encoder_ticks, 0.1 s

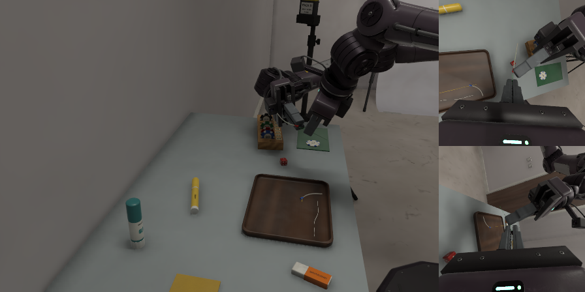R joints 83 2 -110 35 33 80 -151, 583 140 134, -43 89 -17, 11 23 97, 4. L joints 119 52 -107 102 -63 18 -45, 555 162 131, 28 -36 -89, -25 -92 30, 1. Torso joints 573. Camera 591 947 462, 19 -87 -44, -98 -22 0
2995,2075,798,2443,2419,2959,325,4,3400,2636,827,3212,1328,2255,1531,1,573

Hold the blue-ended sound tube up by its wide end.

2995,2075,798,2443,2419,2959,325,5,3392,2580,820,3102,1280,2381,1476,5,573
